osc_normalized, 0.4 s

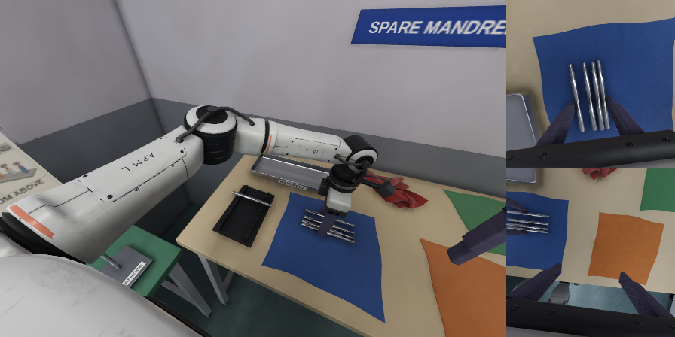R 411 -299 1030, 0 0 -100, 0 -100 0, 128. L 508 -38 866, 0 0 -100, -100 -2 0, 70. Base. Head 25 40. Camera 147 36 1330, 69 32 -64, 42 -91 0

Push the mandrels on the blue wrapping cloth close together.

[0.000, 0.000, 0.000, 0.000, 0.000, 0.000, -1.00, 0.008, -0.003, 0.000, 0.000, 0.000, 0.000, -0.03, 0.000, 0.000, 0.000, 0.000, 0.000]
